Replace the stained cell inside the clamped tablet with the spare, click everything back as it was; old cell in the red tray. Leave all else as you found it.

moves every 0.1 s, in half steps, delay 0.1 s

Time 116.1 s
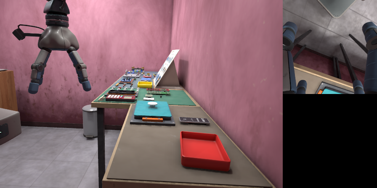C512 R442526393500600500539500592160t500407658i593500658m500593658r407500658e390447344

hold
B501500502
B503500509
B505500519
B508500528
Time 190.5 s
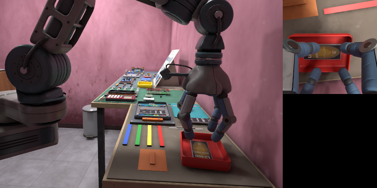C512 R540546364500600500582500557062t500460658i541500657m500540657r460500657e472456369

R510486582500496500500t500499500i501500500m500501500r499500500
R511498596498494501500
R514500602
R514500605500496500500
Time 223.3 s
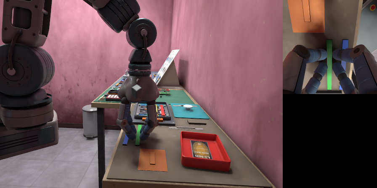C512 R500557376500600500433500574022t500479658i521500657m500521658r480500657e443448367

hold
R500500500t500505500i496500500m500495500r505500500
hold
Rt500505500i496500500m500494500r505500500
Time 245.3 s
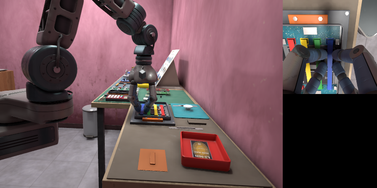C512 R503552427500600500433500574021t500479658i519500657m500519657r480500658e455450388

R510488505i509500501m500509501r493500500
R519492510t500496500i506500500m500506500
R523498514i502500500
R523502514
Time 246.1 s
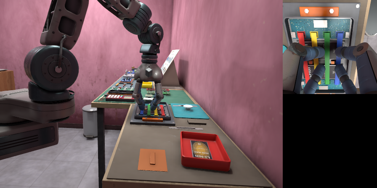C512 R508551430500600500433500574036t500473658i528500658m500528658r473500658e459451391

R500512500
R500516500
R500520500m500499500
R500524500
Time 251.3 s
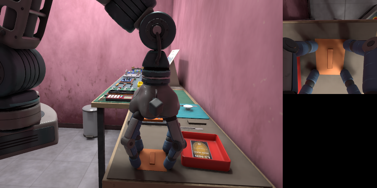C512 R509557350500600500434501575072t500455658i549500658m500546657r452500657e450451358

R501434510
R502430527
R504452557
R505480583
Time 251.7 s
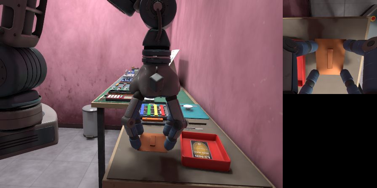C512 R509545353500600500434500575072t500455658i549500658m500546657r452500657e444449360

R507496600
R508500607
R508500610
R508500610
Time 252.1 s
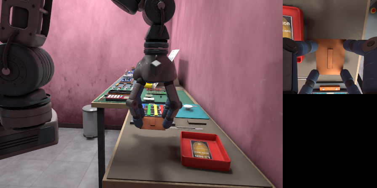C512 R510543370500600499434501575072t500455658i549500658m500546657r452500657e444448366

R506500608503498500500
R506500608
R506500608
R508500610500500500500
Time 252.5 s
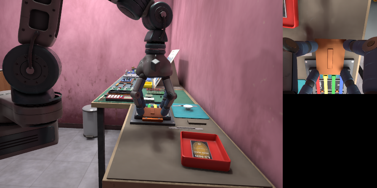C512 R511543397500600500433500575072t500455658i549500658m500546657r452500657e449448374

R508500610
R508500607
R505504601
R506512590
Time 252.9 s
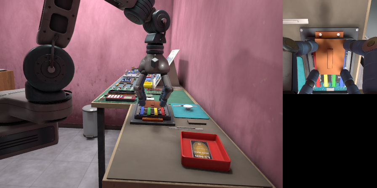C512 R512543420500600500434500575072t500455658i548500658m500546657r452500657e456449386

R503528558
R502538527e520514517
R500526506
hold
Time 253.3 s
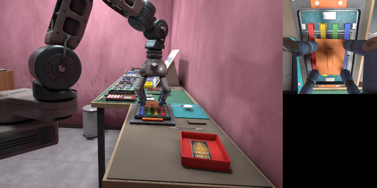C512 R513548434500600500433500575072t500455658i548500658m500546657r452500657e462451394

R500500500
hold
R502502499500498500500
R502506499500496500500
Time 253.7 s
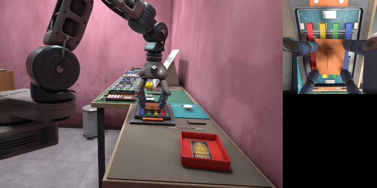C512 R513549434500600500433500575072t500455658i548500658m500546657r452500657e462452394

R500510497500494500500
R500512497
R500510500500498500500
R500506500
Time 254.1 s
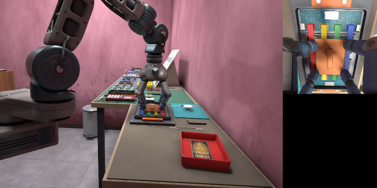C512 R513551433500600500431500572072t500455658i548500658m500546657r452500657e463452395

hold
R500502500
hold
Rt500504499i493500499m500495499r506500499
Rt500498500i499500500m500501500r499500500
Rt500493500i503500500m500506500r496500500
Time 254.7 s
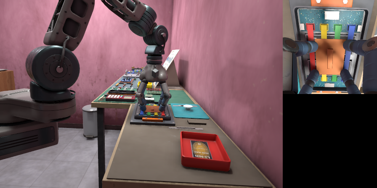C512 R513552433500600500431500572072t500455658i549500658m500546657r452500657e463452395

Rt500492500i504500500m500507500r495500500
hold
Rt500498500m500502500
hold
hold
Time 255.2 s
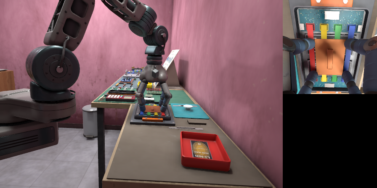C512 R513552433500600500431500572086t500447657i552500658m500552657r448500657e463452395

hold
R500492500
R500488500
R500490500
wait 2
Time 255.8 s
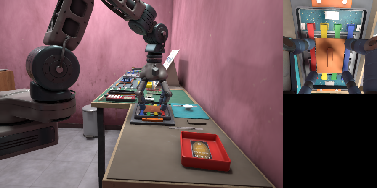C512 R513551433500600500431500572086t500447657i552500658m500552657r448500657e462452394

Rt500506500i494500500m500494500r506500500
Rt500512500i488500500m500488500r512500500
Rt500512500i488500500m500488500r512500500
Rt500502500i497500500m500497500r503500500
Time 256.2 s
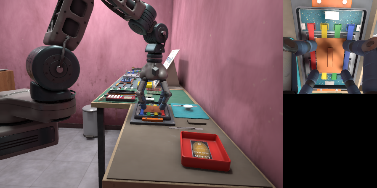C512 R513550433500600500431500572071t500455658i545500658m500545657r455500658e462452394

Rt500505498i492500498m500492498r508500498
Rt500502500i497500500m500498500r502500500
Rt500506499i493500499m500494499r507500499
Rt500504500i494500499m500494499r506500499
